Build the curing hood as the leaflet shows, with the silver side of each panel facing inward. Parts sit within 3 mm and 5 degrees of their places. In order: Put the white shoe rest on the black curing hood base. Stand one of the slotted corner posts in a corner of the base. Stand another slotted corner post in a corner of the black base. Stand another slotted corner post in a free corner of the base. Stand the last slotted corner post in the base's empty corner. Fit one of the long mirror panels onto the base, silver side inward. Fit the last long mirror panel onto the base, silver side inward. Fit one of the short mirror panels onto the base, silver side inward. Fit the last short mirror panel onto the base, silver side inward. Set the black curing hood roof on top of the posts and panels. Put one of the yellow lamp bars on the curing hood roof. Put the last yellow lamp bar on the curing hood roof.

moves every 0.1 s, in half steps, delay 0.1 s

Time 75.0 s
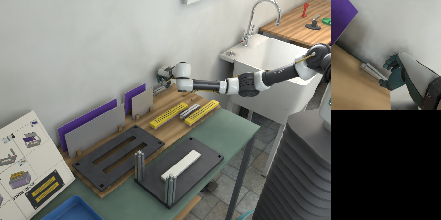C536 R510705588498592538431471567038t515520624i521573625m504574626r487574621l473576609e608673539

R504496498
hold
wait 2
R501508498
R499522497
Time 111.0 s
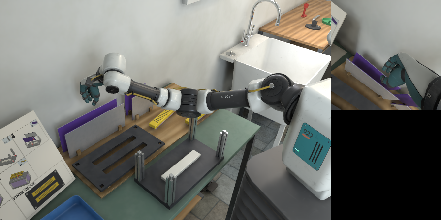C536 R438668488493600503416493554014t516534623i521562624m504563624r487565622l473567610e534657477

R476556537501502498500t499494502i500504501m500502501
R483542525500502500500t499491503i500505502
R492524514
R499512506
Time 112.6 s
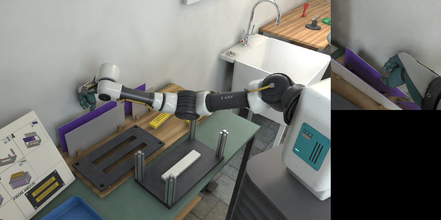C536 R432681497495600503417494555020t515529624i521564626m504564625r487565622l473567610e533657474

hold
R504504500
R503512499
R504524498
R504532498
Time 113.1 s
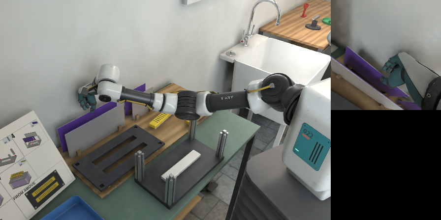C536 R432682497495600503417494555020t515529624i521564626m504564625r487565622l473567610e533658474

R504532498
R504528498500500500500
R504518498
R504508498
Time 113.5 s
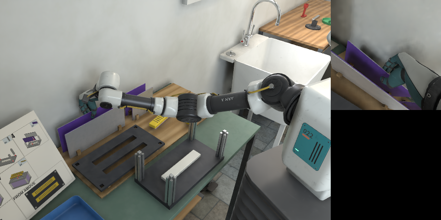C536 R432690496495600503417494555020t515529624i521564626m504564625r487565622l473567610e534660473

hold
hold
hold
Rt500506500i500495500m500495500r500495500l500494500
hold
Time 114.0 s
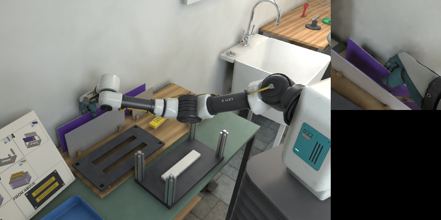C536 R432692496495600503417494555020t515529624i521564626m504564625r487565622l473567610e534661473

Rt500506500i500494500m500495500r500495500l500494500
Rt500505500i500494500m500495500r500495500l500494500
Rt500505500i500494500m500495500r500495500l500494500
Rt500505500i500494500m500495500r500495500l500494500
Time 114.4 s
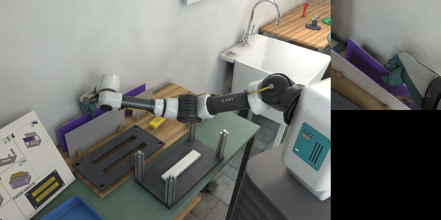C536 R432692496495600503417494555008t515536625i521558626m504558625r487559622l472560610e534661473

Rt500505500i500494500m500495500r500494500l500495499
Rt500502499i500497499m500500499r500493500l500495499
Rt501507497i500495497m500500499
Rt501513495i499493497m500499499
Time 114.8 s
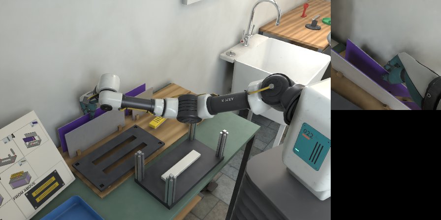C536 R432691496495600503417494555001t515538625i521554626m504554625r487551622l472552609e534661473

Rt501516494i499492497m500497499
Ri499491497r501497499
R504492498i499490496r501496498l500499501
R503484499
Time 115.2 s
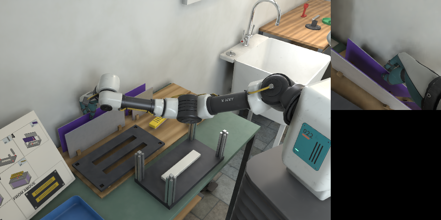C536 R432692496495600503417494555000t515540624i521554626m504553625r487550622l472551609e534661473

R503470499
R505454499r501497499
R506438494
R505424487
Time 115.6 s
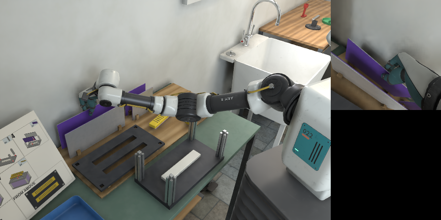C536 R432685496495600503417494555000t515539624i520554626m504553624r487550622l472550610e534660473

R507412476
R509402466
R510396459
R509394457
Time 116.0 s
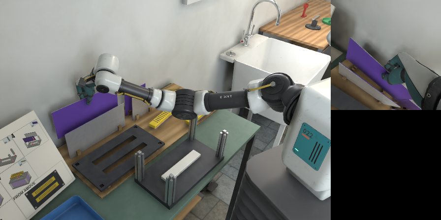C536 R433667490495600503417494555000t515540624i520554626m504553624r488549622l472550610e530655471

R508392458
R509390457
R510396452
R511410446
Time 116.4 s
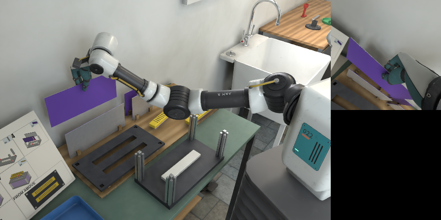C536 R434647482495600503417494555000t515540624i520554626m504553624r488549622l472550610e522646462

R514428434
R515450416
R516472402500498500500
R516488394
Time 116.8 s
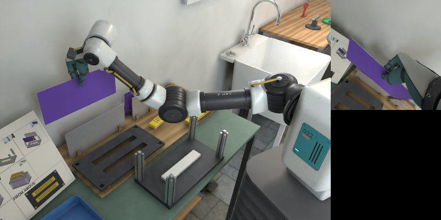C536 R436632466495600503417494555000t515540624i520554626m504553624r488549622l472550610e518639448

R519496390
R520496388
R518496387
R518496387501498498500
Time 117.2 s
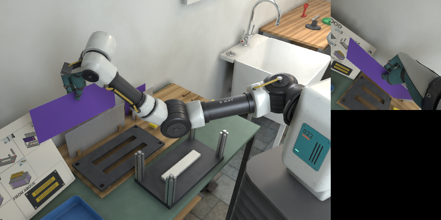C536 R439631445495600503416494554000t515540624i520554626m504553624r488549622l472550610e518641432

R519498390
R519504393
R517518396
R516534402
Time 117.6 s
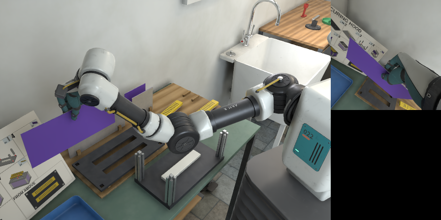C536 R442632418496600504416494554000t515540624i520554626m504553624r488549622l472550610e521640415

R515544409
R513548419
R512540437
R509530457
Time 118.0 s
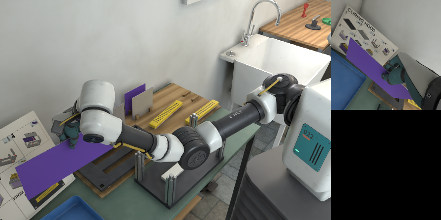C536 R445643400496600504416495554000t515540624i520554626m504553624r488549622l472550610e527644403

R507514476
R505502491
Rt500513496r500498499
hold
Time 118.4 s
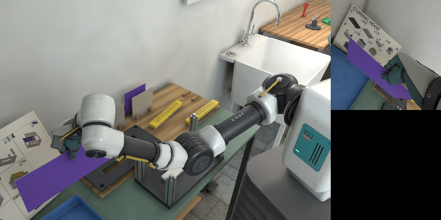C536 R445646395496600504416495554000t515540624i520554626m504553624r488549622l472550610e530646400

hold
B498500500
B492501500
B483501500
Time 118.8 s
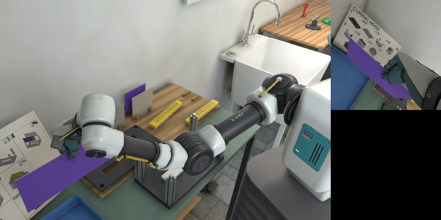C536 R445646395496600504416495554000t515539625i520554626m504553624r487549622l472550610e530646400

B473502500
B464502500
B456503501
B450503501
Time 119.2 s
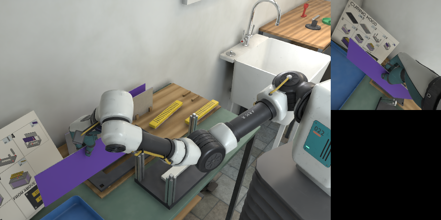C536 R458646401496600504416495554000t515539625i520554626m504553624r487549622l472550610e540646405

B443503500
B439504500
B435504501
B433504501
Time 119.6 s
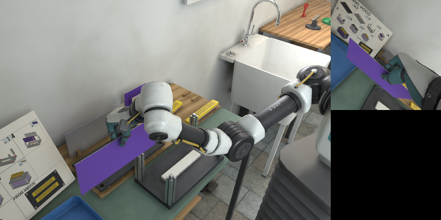C536 R481646411496600504416495554000t515539625i520554626m504553624r487549622l472550610e562646415

B432504500
B431505500
B433504501
B436504501
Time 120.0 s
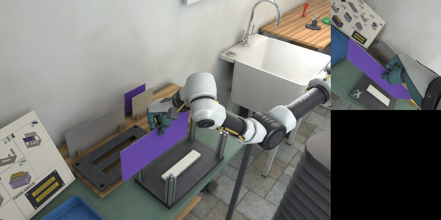C536 R505646422496600504416495553000t515539625i520554626m504553624r487549622l472550610e589646427

B439504500
B444504500
B450503501
B457502501
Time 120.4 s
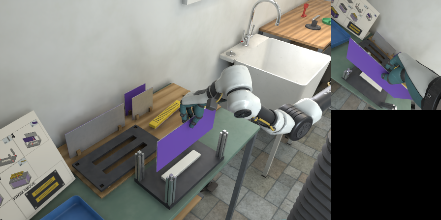C536 R532646434496600504416495553000t515539625i520554626m504553624r487549622l472550610e613646439

B465502500
B473502500
B483501500
B492500500
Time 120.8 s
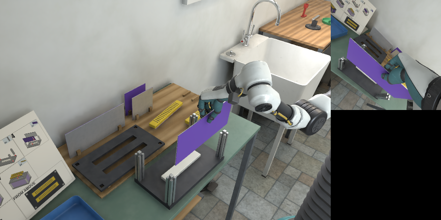C536 R545646441496600503415495553000t515539625i520554626m504553624r487549622l472550610e628646445

hold
hold
hold
hold
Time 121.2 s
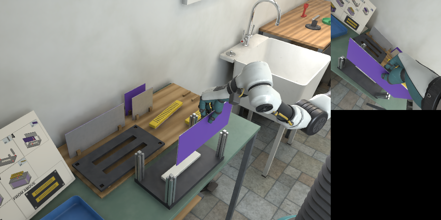C536 R545647440496600504415495553000t515539625i520554626m504553624r487549622l472550610e630646446

hold
Rt499514495i500491497m500498499
hold
hold
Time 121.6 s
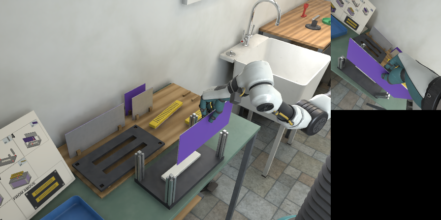C536 R546646441496600504415495553000t515540625i521555626m504553624r487549622l472550610e630646446

hold
hold
R499498497
R494502494497500501500
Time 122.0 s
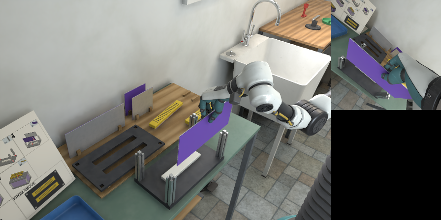C536 R546646441496600504415495553000t515540625i521554626m504553624r487549622l472550610e630646446

R491508492
R491512492497500501500
R495516492498500499500
R498514496
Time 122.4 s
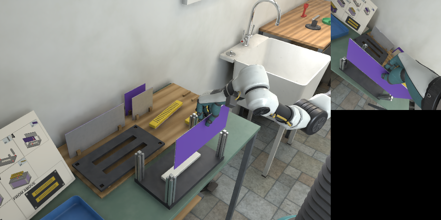C536 R543649439496600502415496553000t515540625i521554626m504553624r487549622l472550610e630645446

R501508498
R503502499
hold
hold
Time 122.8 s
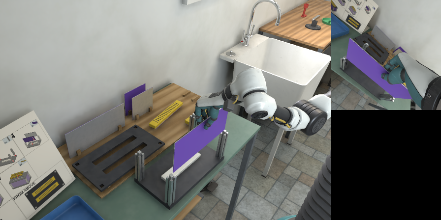C536 R542652439497600502415496553000t515540625i521554626m504553624r487549622l472550610e630646447

hold
hold
hold
R505496499
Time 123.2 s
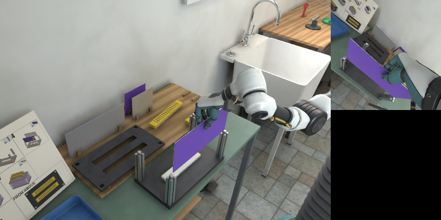C536 R542652439497600502415496553000t515540625i521554626m504553624r487549622l472550610e630646447

R505498499497500501500
R504500500
R504504500
R504510500
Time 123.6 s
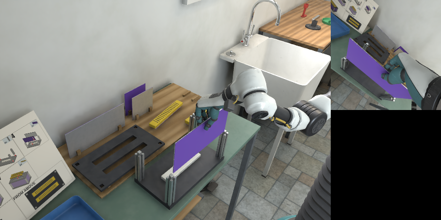C536 R543653439496600500415497553000t515540625i521554626m504553624r487549622l472550610e630647447

R505516499
R503520499
R503520499
R503514499
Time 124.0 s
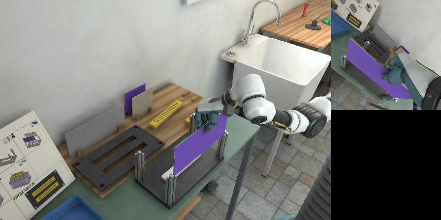C536 R543657439496600500415496553000t515540625i521554626m504553624r487549622l472550610e631650447

R504516498
R504518498
hold
R503516499
hold
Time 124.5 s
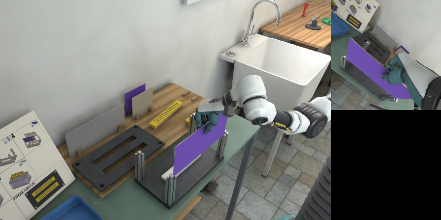C536 R543657439495600500416496553000t515540624i521554626m504553624r487549622l472550610e631651448

hold
R504512498
R504506498
R504496498t500512495r500498499
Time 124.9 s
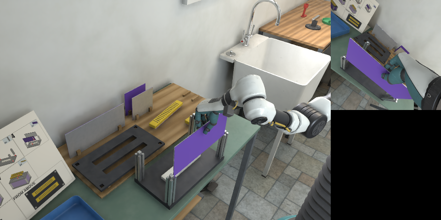C536 R543657439495600500416496553000t515540624i521555626m504553624r487549622l472550610e631650448

R504484498
R505472499
R505464499
R505470499
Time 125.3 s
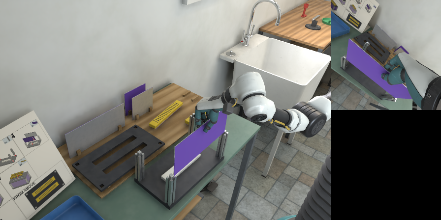C536 R542655439497600500415497553000t515539624i521554626m504553624r487549622l472550610e630649447

R505480499
hold
hold
hold
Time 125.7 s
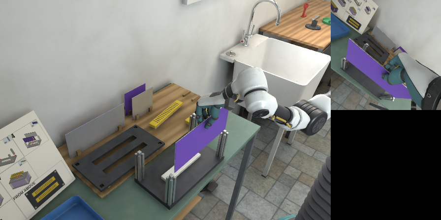C536 R543651439496600500415497553000t515539624i521554626m504553624r487549622l472550610e630646447

hold
hold
hold
hold
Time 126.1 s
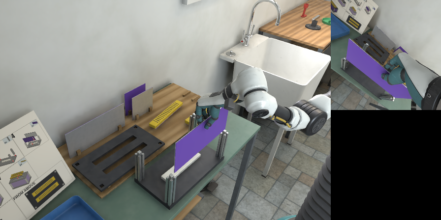C536 R543651439496600500415497553000t515539624i521554626m504553624r487549622l472550610e630646447

R503496502
hold
hold
hold
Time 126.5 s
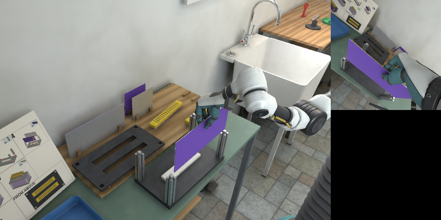C536 R543651439496600500415497553000t515539624i521554626m504553624r487549622l472550610e630647447

R504496498
R503498499501502503500
hold
R504498500501502503500
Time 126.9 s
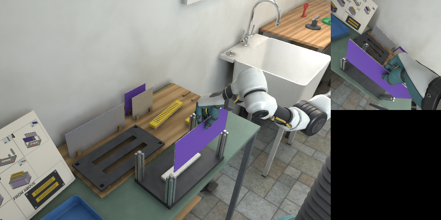C536 R543652439495600501416496554000t515539624i521554626m504553624r487549622l472550610e630647447

R504498500
R504502498499500502500
R504502498
R503506499
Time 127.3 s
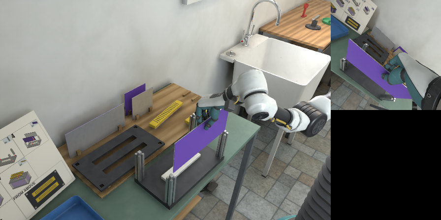C536 R543653439494600500416495554000t515539624i521554626m504553624r487549622l472550610e630648447

R503512499
R504516500
R504518500
R503518499
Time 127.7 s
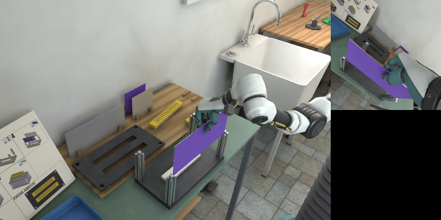C536 R543656439494600500416495554000t515539624i521554626m504553624r487549622l472550610e631650447

R503514499
R503508499
hold
hold
